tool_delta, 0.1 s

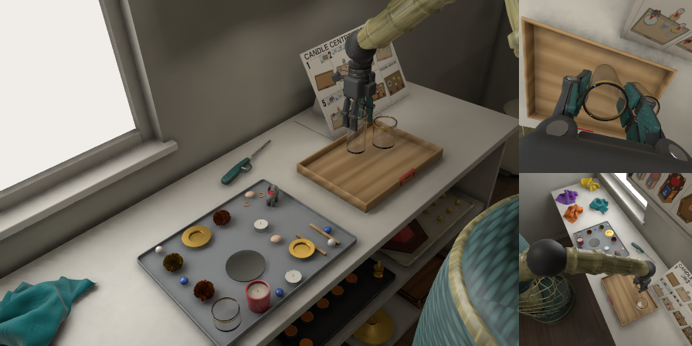R 232 749 1207, 0 100 0, 75 0 66, 56. Base. Camera 876, -5 61 79, 100 8 0

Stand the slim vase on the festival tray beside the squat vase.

R497502509500500500494 B500500500
